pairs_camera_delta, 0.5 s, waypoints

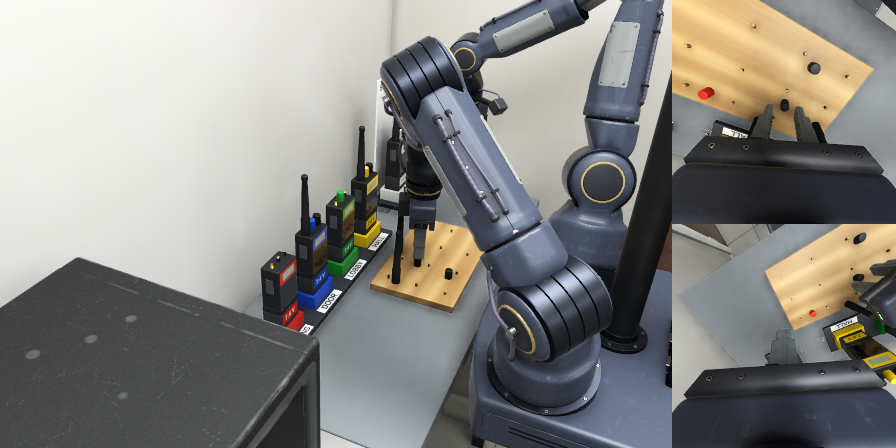R 251 -133 1362, -1 85 52, -74 34 -58, 0. L 163 46 1287, -1 85 52, -12 51 -85, 30. Base. Camera 763, 1 -86 -52

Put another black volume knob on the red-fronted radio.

R: position x=-1 y=+0 z=-1 grip=+1 | L: position x=-1 y=+24 z=+14 | base forward=+0 left=+0 turn_left=+0.0
